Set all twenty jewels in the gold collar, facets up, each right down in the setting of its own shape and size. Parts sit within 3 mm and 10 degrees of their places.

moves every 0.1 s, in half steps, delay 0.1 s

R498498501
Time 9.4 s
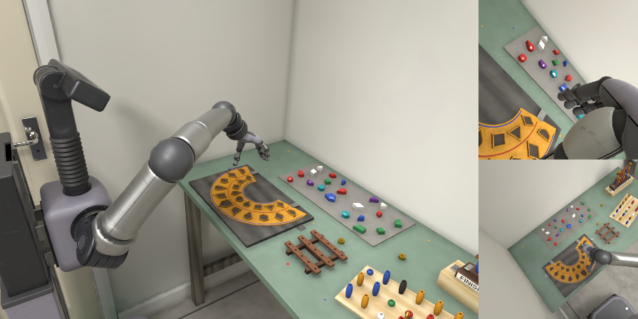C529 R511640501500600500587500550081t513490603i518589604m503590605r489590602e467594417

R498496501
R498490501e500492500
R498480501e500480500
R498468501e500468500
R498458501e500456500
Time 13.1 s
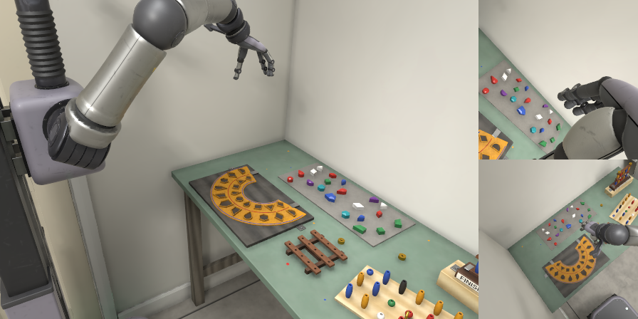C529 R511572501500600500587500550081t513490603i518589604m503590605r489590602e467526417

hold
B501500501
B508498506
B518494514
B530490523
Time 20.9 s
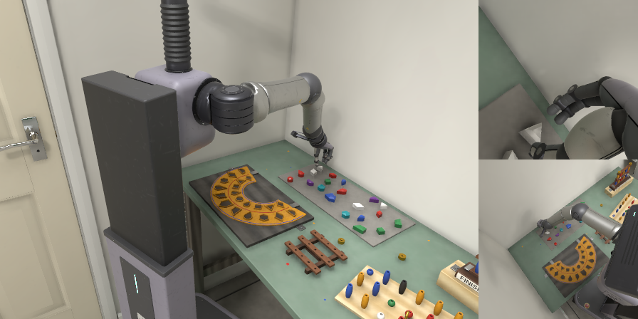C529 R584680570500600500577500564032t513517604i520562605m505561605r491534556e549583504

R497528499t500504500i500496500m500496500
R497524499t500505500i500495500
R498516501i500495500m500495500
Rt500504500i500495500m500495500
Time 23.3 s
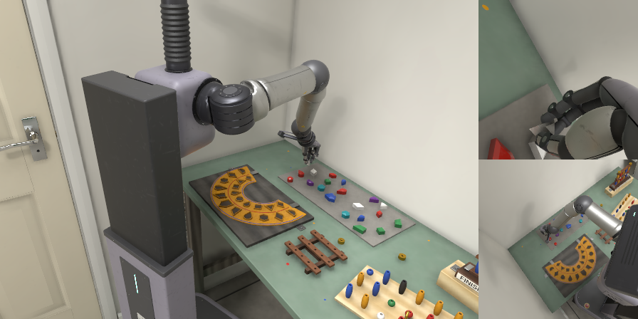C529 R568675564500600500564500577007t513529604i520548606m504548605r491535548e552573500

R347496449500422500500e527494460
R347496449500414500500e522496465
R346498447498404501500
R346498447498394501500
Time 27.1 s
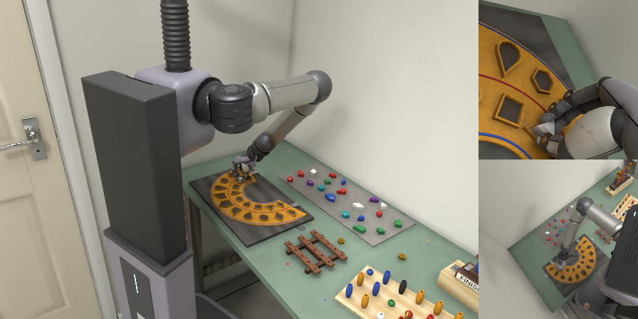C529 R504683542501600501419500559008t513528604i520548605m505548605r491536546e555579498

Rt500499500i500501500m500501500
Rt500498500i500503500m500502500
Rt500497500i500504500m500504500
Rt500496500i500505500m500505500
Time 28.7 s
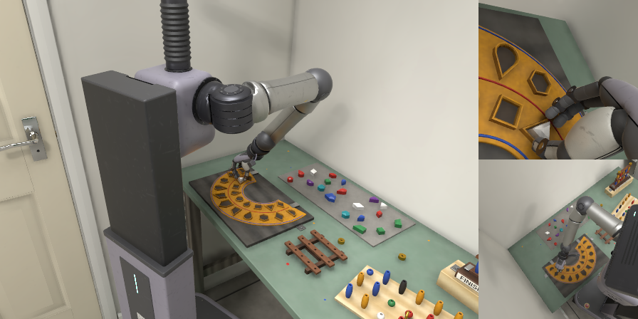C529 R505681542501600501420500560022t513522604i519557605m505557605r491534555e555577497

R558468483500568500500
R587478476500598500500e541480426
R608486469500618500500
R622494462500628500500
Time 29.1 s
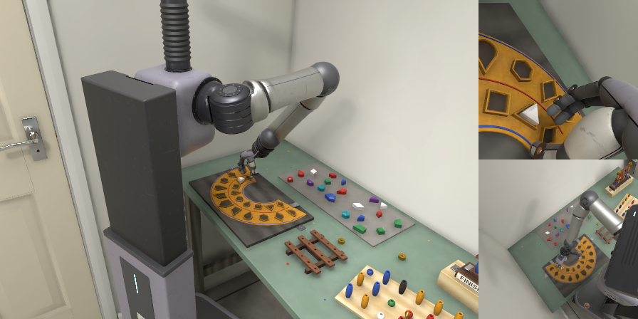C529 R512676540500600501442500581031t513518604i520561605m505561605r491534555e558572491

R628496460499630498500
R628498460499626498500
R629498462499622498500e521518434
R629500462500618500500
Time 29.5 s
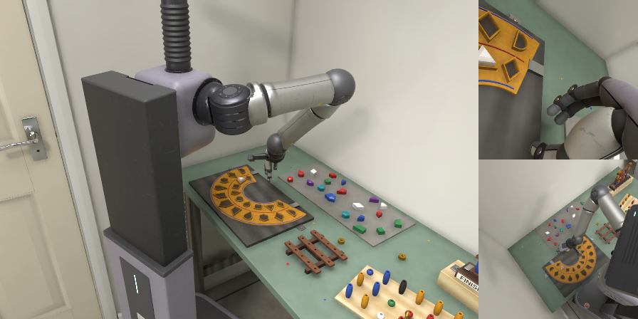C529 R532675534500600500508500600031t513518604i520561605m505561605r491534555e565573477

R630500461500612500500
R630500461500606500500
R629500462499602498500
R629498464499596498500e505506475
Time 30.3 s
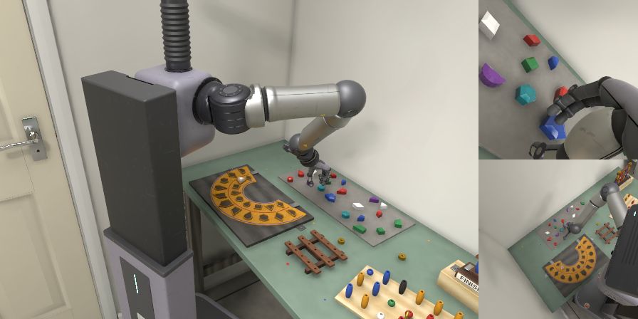C529 R574675522500600500594500534031t513518604i520561605m505561605r491534555e568576465

R627498465499570498500
R627498465499562498500
R629498464502558499500
R629498464502552499500e501526510
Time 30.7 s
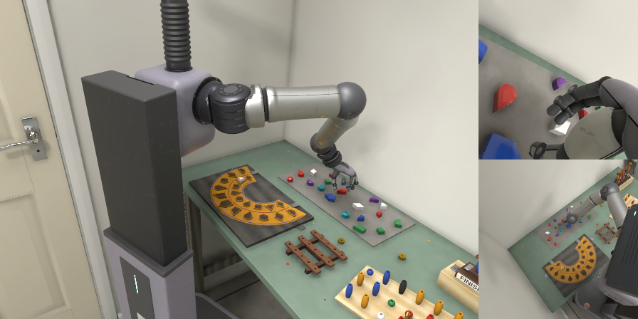C529 R595675517500600499600500495031t513518604i520561605m505561605r491534555e568577465

R627500463501546497500
R619506465499538498500
R606512470499532498500
R579516478499522498500
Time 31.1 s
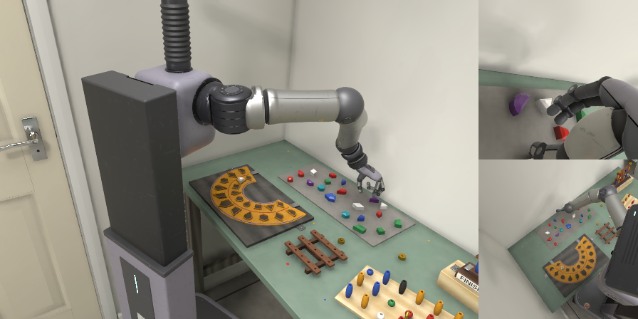C529 R615676511500600500595500468031t513518604i520561605m505561605r491534555e567582467

R554518484501514497500
R529514491
R513512494
R501506497500502500500
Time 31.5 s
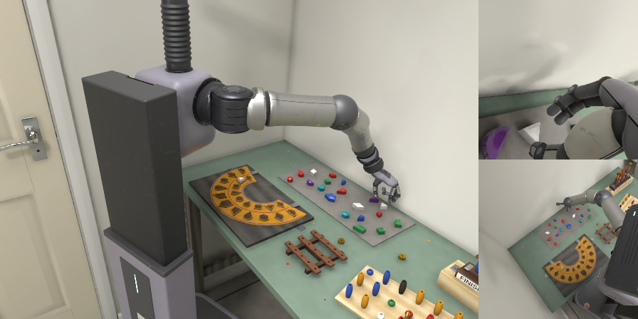C529 R626679508500600500591500459031t513518604i520561605m505561605r491534555e566588471

R500502500
hold
hold
hold
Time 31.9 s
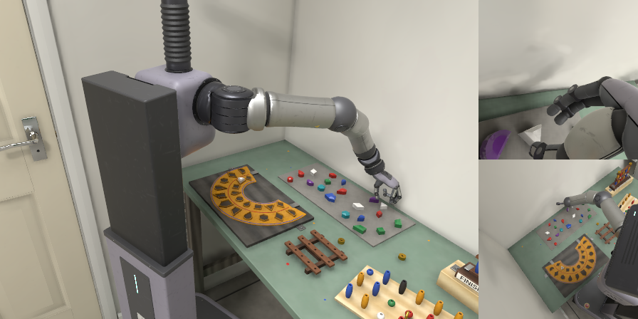C529 R627680508500600500591500458031t513518604i520561605m505561605r491534555e566589472

hold
R496508499500498500500
R494518500500496500500
R494526500
R496526501499496498500t500504500i500497500m500497500
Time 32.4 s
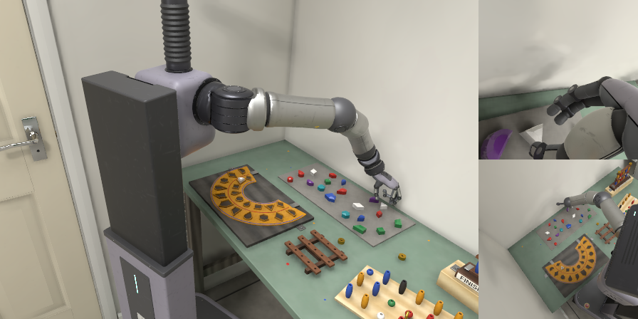C529 R627681508500600500591500459031t513518604i520561605m505561605r491534555e566590472

R496522501i500496500m500496500
R498516501t500504500m500496500
Rt500504500i500496500m500496500
Ri500496500m500496500
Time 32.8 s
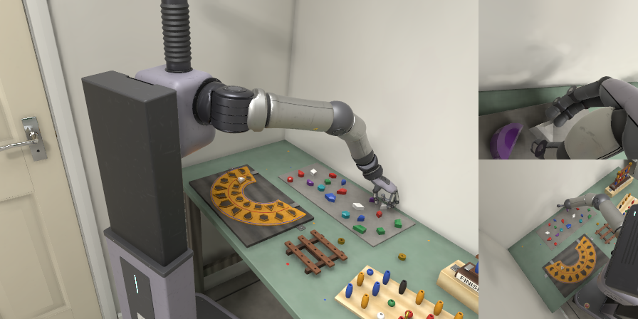C529 R627685508500600500592500460024t513521604i519558605m505557605r491534555e565593474

Rt499503500i500496500m500496500
Rt499503500i500496500m500496500
Rt500503500i500496500m500496500
Rt500503500i500496500m500496500
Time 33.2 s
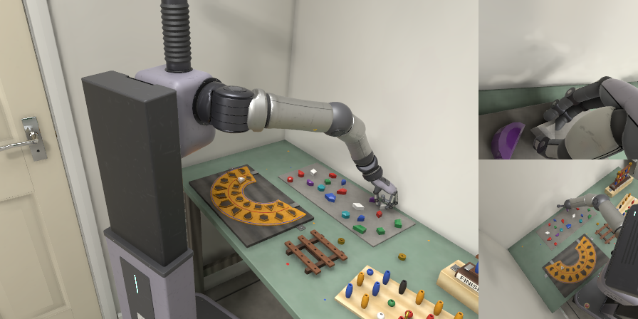C529 R627686508500600500592500460016t513525604i520553605m505553605r491534555e565593474

Rt500501500i500496500m500496500
Rt500502499i500500499m500499499
Rt501508498i500498499m500498499r500500498
Rt501513496i499496498m500496498
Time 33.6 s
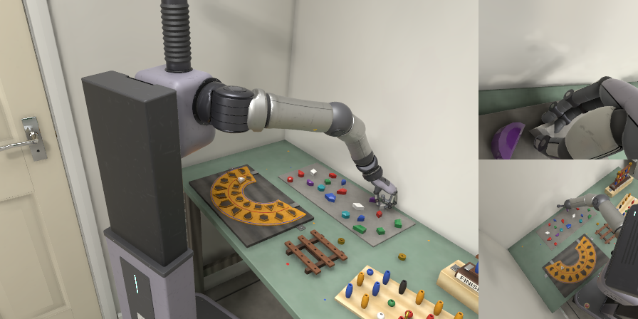C529 R627686508500600500592500460012t512525604i520550605m505550605r491534555e565593474

R497496499r500500497
R497486499i499494498m500494497
R496474499r500500498
R489460499500502500500r500500498
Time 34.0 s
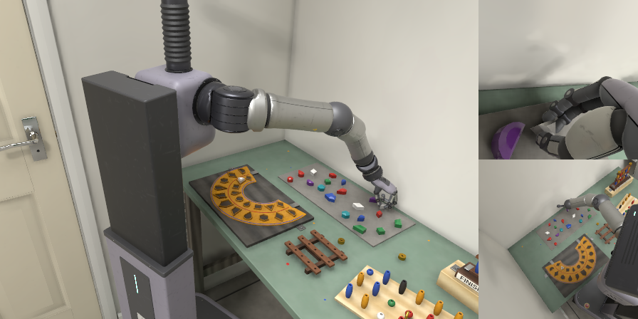C529 R627685508500600500592500460009t513529603i520551605m505550605r491534552e565593474

R479452499500506500500r500500498
R449450498500514500500
R414456495500522500500m499495498r500501498
R374468493500534500500
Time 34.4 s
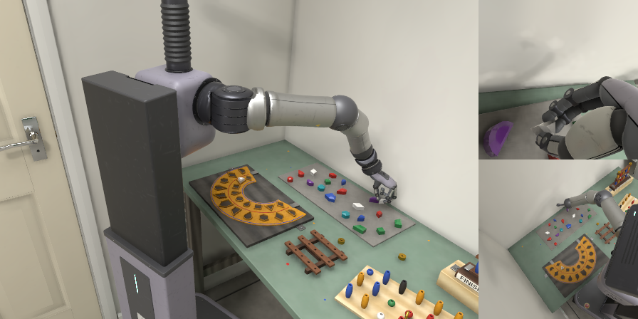C529 R624679507500600500591500458009t513529604i520550605m505549605r491534550e566587471

R347480489500542500500
R328488489500548500500r500501498
R320494490498550501500e499490504
R315496489498550501500e497500511
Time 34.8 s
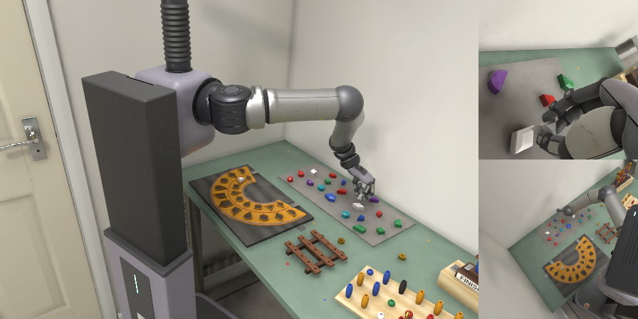C529 R603675506501600501580500440008t513529603i520550605m504549604r491535548e567580467

R315498489498550501500
R315500487497550499500
R315500487497552499500
R313500490498552501500
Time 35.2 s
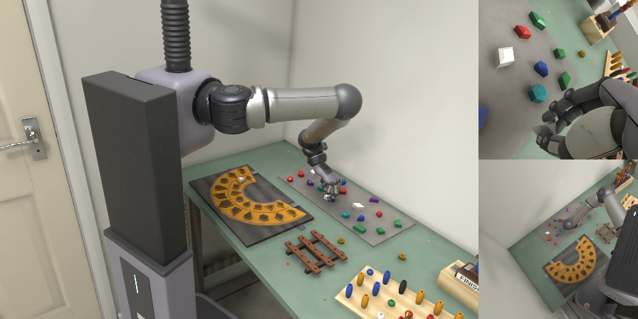C529 R574675505501600500561500421008t513529603i520550605m504549604r491536547e567580470

R315502489498550501500
R328506489498548501500
R345510490498542501500
R381512491498534501500
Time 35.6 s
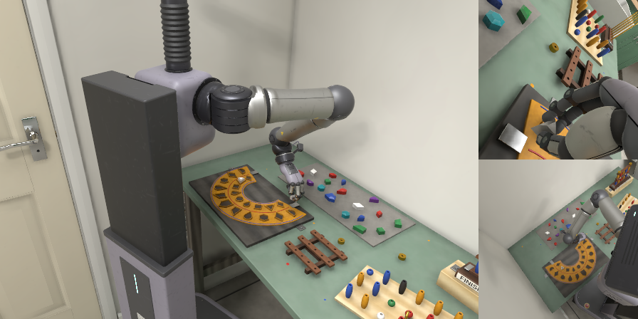C529 R546675503502600500538499407008t513529603i520550605m504549604r491536547e565584478

R416514494500524500500
R451512497
R477510499
hold
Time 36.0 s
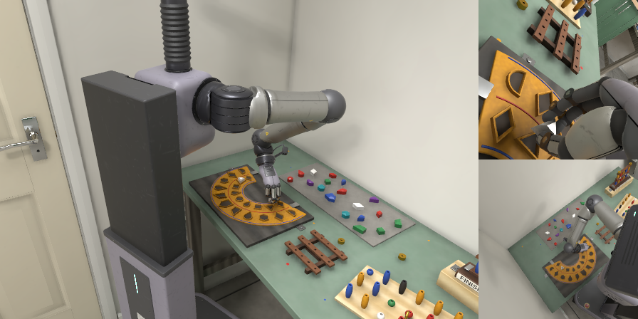C529 R530677502502600499523499403008t513529603i520550605m504549604r491536547e562589484

hold
hold
hold
R496502501
R497506503500498500500e498510501
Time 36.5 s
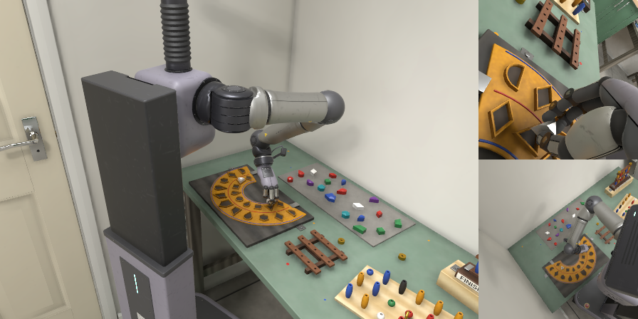C529 R529678502502600499522499403008t513529603i520550605m504549604r491536547e562589485

R497510503500496500500
R497512505
R497512503499496498500
R497514503
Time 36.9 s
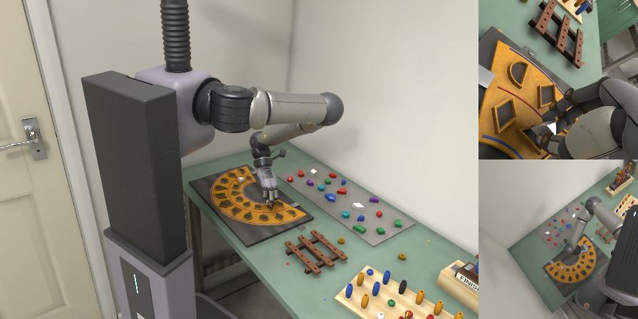C529 R529680502502600499524499403008t513529603i520550605m504549604r491536547e561591485

R498514501
R498514501
R498510501
R498506501
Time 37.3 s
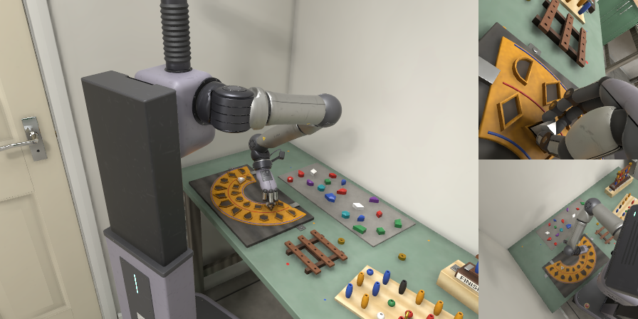C529 R529682502502600499525498403008t513529603i520550605m504549604r491536547e560592486

hold
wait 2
Rt500507498i499496499m500497499
Rt500502500i500499500m500499500
R498500501t500499500i500501500m500501500
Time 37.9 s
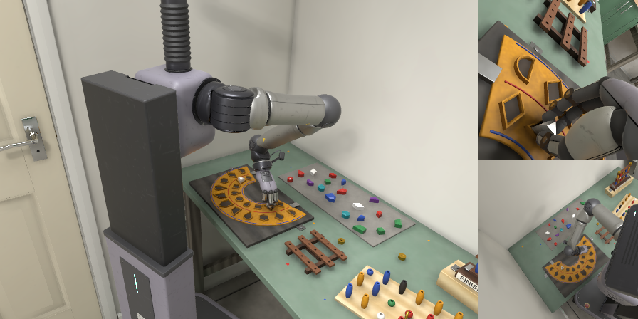C529 R529683502502600499525498403008t513529603i520550605m504549604r491536547e560593486

Rt500498500i500502500m500502500
Rt500497500i500504500m500504500
hold
Rm500503500
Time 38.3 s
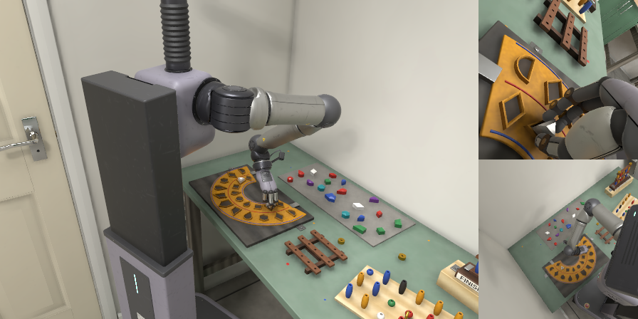C529 R529683503502600499525498403013t513526604i520552605m504551605r491536547e560593487

hold
Rm500502500
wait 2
R498498501
R498494501
R498486501m500500501
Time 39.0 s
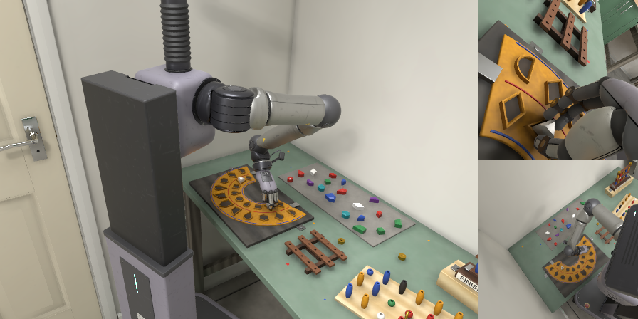C529 R529683503502600499525498403017t513525604i521555605m504554604r491536547e560593487

R497476499t500499500i500501500m500502501r500499503
R498466501t500498500r500499504
R498460501i500502500m501502500r500499504
R498464501501500502500t500498500r500499505
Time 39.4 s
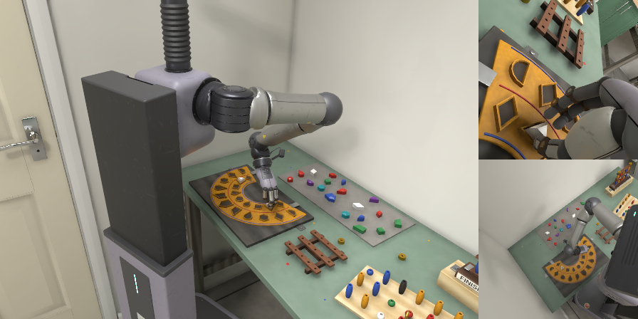C529 R529679502502600499525499403019t513524604i521555605m504556605r491535550e561591486

R498474501503500501500r500499504
Ri499500500r500500503
Rr500500502
hold
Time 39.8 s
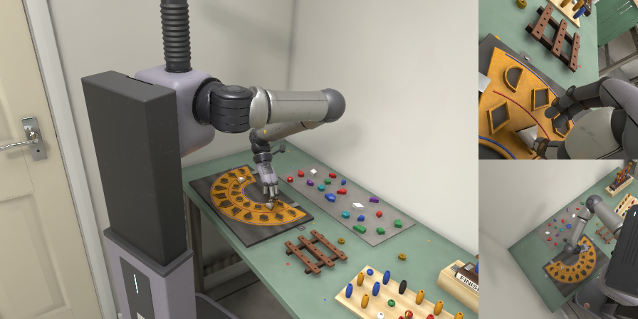C529 R529675503502600500525500403021t513523604i520557605m505556605r491534555e562588484

hold
R499498498
hold
hold
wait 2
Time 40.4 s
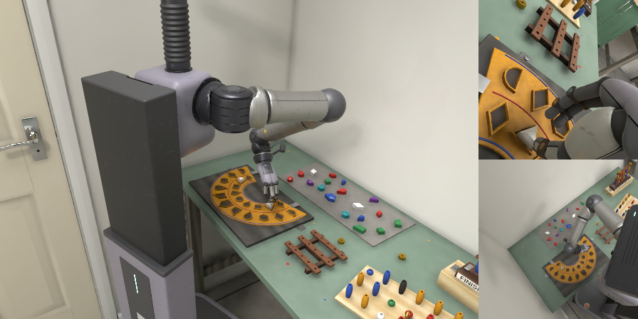C529 R529675502502600500525500403021t513523604i520556605m505556605r491534556e562588484

Rt500498501i500502501
Rt500492502i500510502m499494497
Rt500481502i497521502m499484482
Rt500473499i497526499m500482468
Rt500475497i495522496m500489466
Ri495512496m501496477
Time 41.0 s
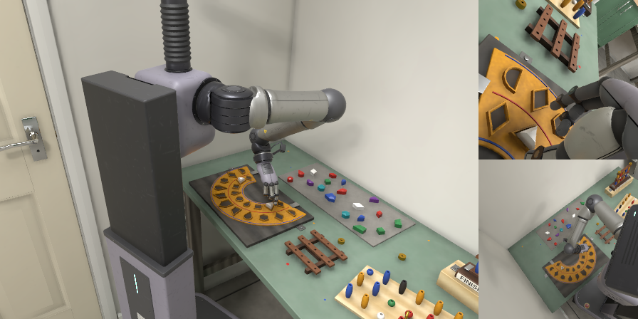C529 R529675502502600500525500403041t512505606i518577607m504540587r491534556e562588484

hold
Rm500499495
Rm500500498
hold
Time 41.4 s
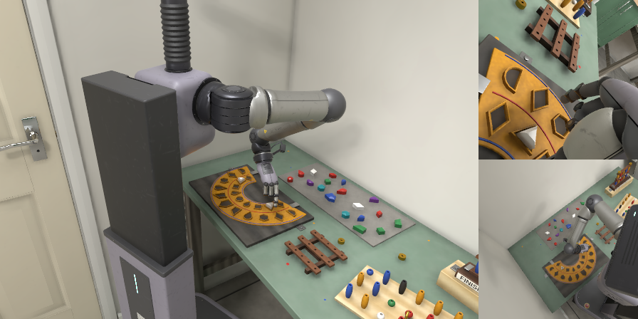C529 R529675502502600500525500403061t512490603i513589603m505536563r491534556e562588484

Rt500502501i500499501
R502498499500502500500t500515502i500484502
R510498497500506500500t500517502i500482502
R535498486500518500500t500513500
R570498475500532500500t500509500i500490500
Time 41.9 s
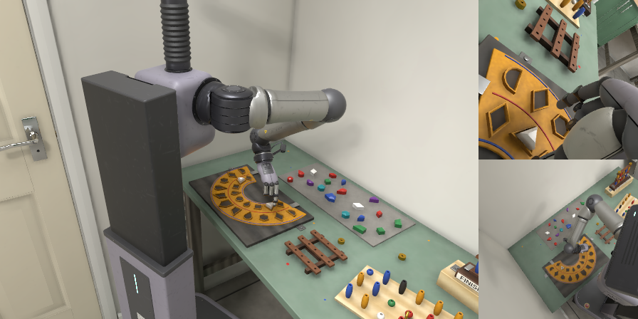C529 R530675502502600500524500403043t512501605i513576606m505537563r491534556e562588484

R609498460500550500500t500510500i500489500
R643498447500566500500t500504500i500498500e530488372
R667498437501576502500t501508499i501495499m500500498r500500499e522490369
R677498431501580502500t500503500i500497500m501500500r501500500
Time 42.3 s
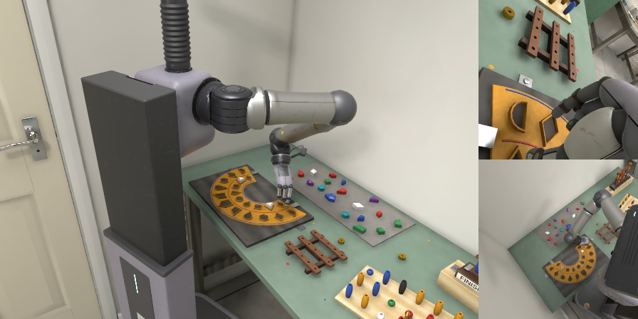C529 R544675497501600500501500400026t512512605i513565606m505537563r491534556e567585471

R681500430500582500500t500504500i500496500m500500501r501500500
R681502430500584500500i500498500m500500501r500500501
R674506433500580500500t500508499i500492499m500500499r499500499
R660512437500574500500t500503499i500497499m500500499r499500500
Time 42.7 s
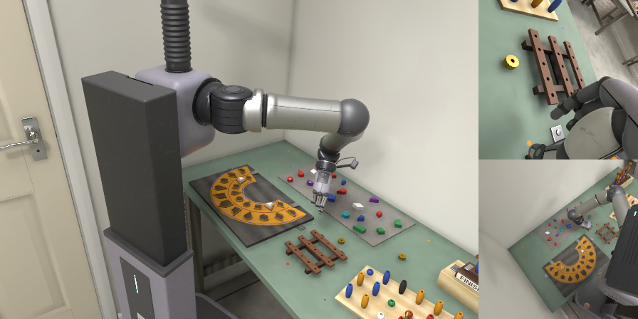C529 R573675487500600500457500410021t513516605i513561605m505537563r492534555e568585455

R631516451501558497500t500499500i500501500m500500501
R594518465501542497500t500497500m500500501
R556516479501526497500
R527514491
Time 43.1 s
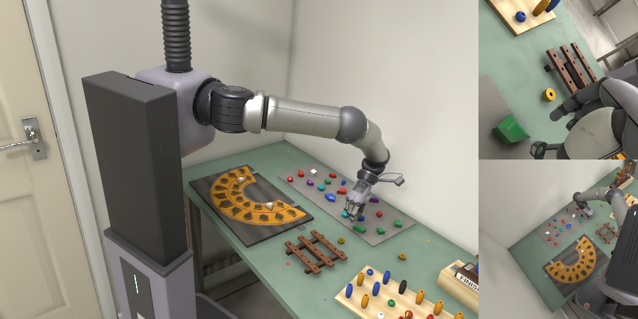C529 R596678478499600500428499430018t513518604i513560605m505537563r491534555e568590457

R510510497
hold
hold
hold
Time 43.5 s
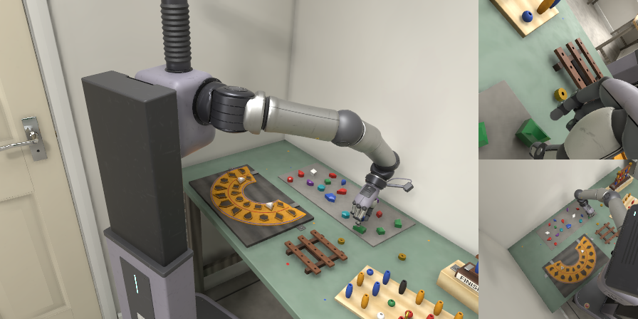C529 R599680477500600500424500435019t513517604i513560605m505537563r491534555e567593459

R498500501
R498508501499498498500
R497516499499496498500
R497524499
R497526499t500504500i500497500
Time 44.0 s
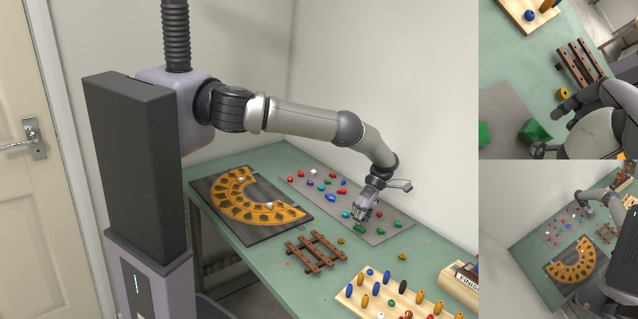C529 R599681477500600500425500434019t513517604i513560605m505537563r491534555e567594460

R498524501500498500500t500508500i500492500
R498518501t500504500i500496500m500500499
Rm499500500
Rt500503500i500496500
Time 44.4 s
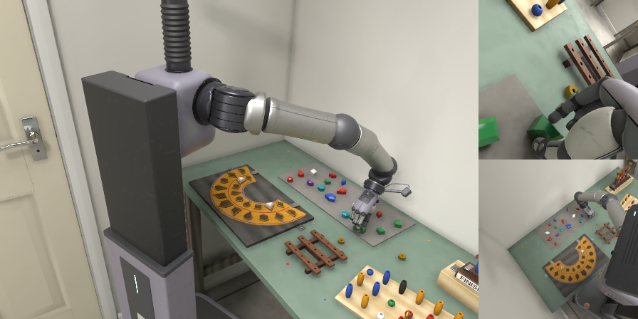C529 R599685477500600500426500433011t513523604i513555605m505537562r491534555e566597462

hold
hold
Ri500497499m501500500
Rt501507498i501492497m501500498r500500498
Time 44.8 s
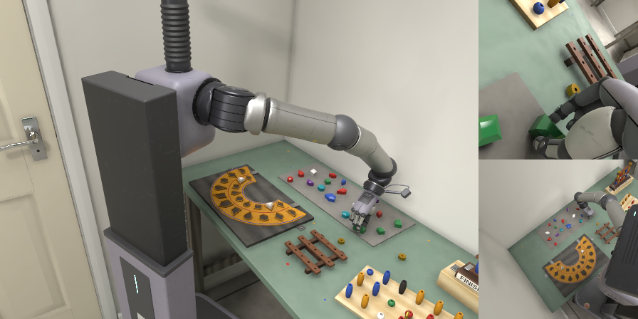C529 R599686477500600500426500433009t513524604i513554606m505536562r491534555e566598463

Rt501512497i502488496m500500497
Rt501512496m500500497r500500497
R497496499t501513496i502488496m500500497
R497486499m500500497r500500498
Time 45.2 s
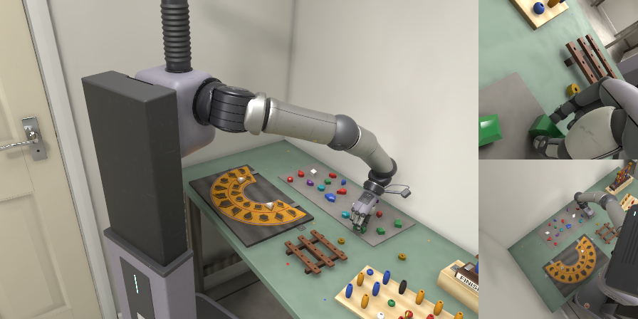C529 R599686477500600500426500433008t513525604i513552605m505537560r491534553e566598463

R496474499t501512497r500500498
R490460501m500500497r500500498
R478452505500496500500
R449450511500490500500m500500498r500501498
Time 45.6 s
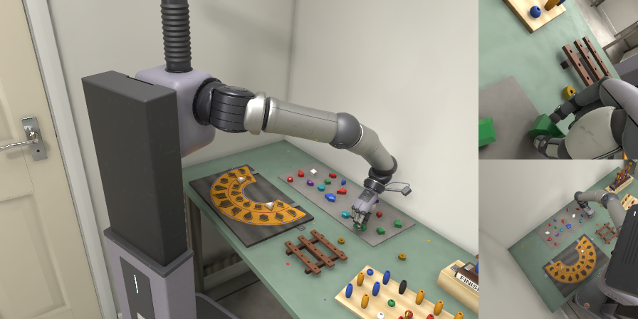C529 R599683477500600500426500433007t513525604i514552605m505537557r491534551e567595461

R413456518500482500500m500500498r500501498
R374468527500470500500
R344480532500460500500e500474456
R325488538499446503500m500501499r500501499
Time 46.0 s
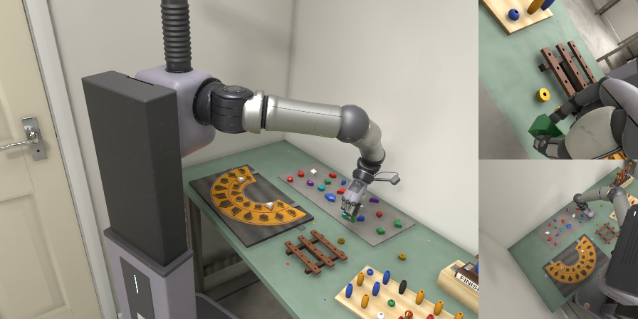C529 R588676479501600500432500427007t513525604i514552605m505537554r491535548e568587452

R315494540499436503500
R313496540499426503500
R313498538501416502500
R312498536501406502500
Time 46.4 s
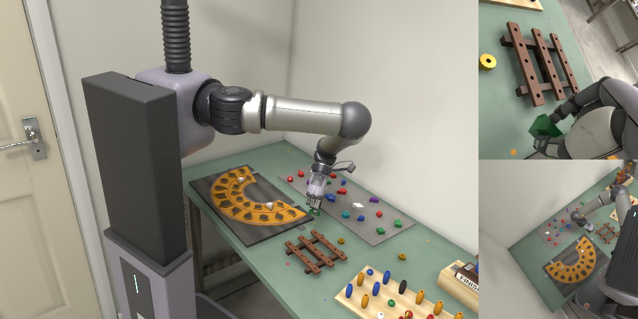C529 R560675485501600499459500409008t513525604i514552605m505538553r491536548e568585452

R312498536499396503500e480526645
R313500538499386503500
R316502537499380503500
R326506534499380504500
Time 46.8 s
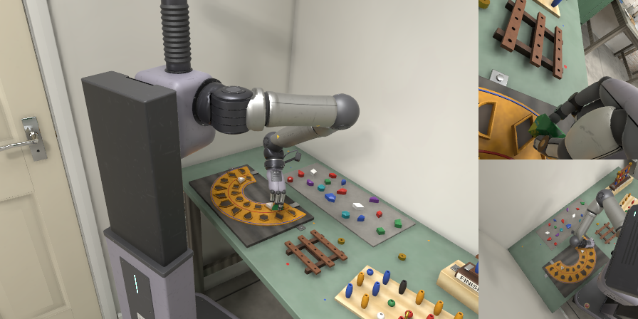C529 R531675491501600499513499401008t513525604i514552605m505538553r491536548e566588474

R344510530499388504500
R379512523499410503500
R416514515501436502500
R454512509501464502500
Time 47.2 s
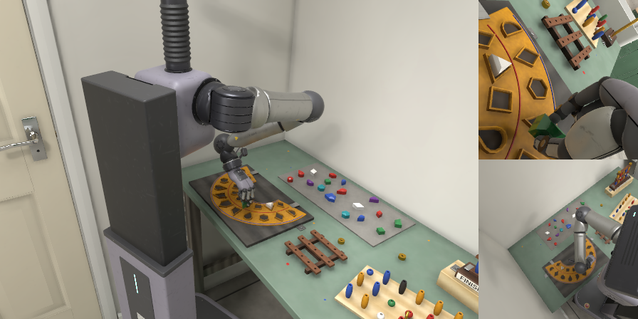C529 R506677496500600498568499427008t513525604i514552605m505538553r491536548e549596502

R480510504
R492506502500494500500
hold
hold
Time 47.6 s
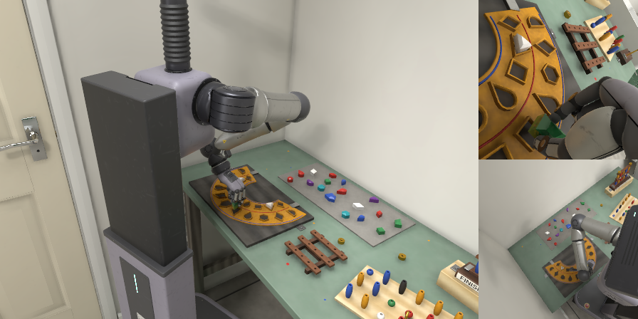C529 R501679497500600498579499438008t513525604i514552605m505538553r491536548e543598507

hold
hold
R499502498
R499506498500504500500
R499510498501506502500
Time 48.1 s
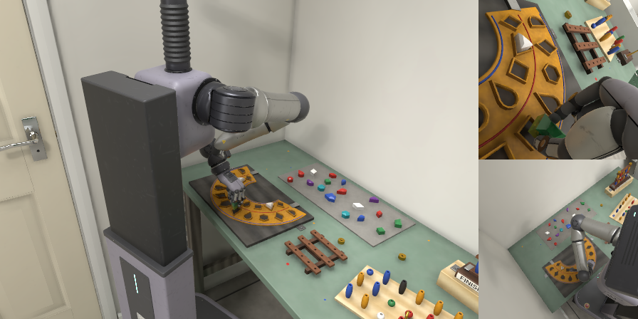C529 R500679497500600498579499439008t513525604i514552605m505538553r491536548e543598507

R500512500501506502500
R500512500501506502500
R500512500
R498514501
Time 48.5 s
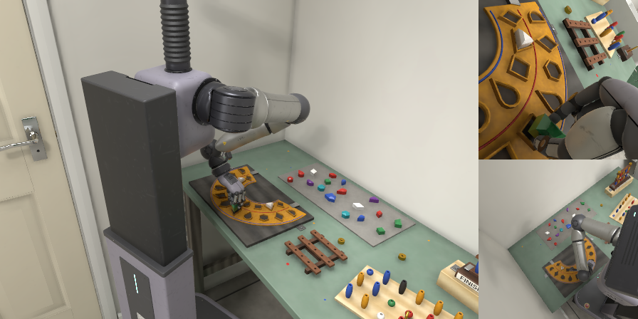C529 R500681497499600499577500436008t513525604i514552605m505538553r491536548e543599507

R498514501
R498512501
hold
hold
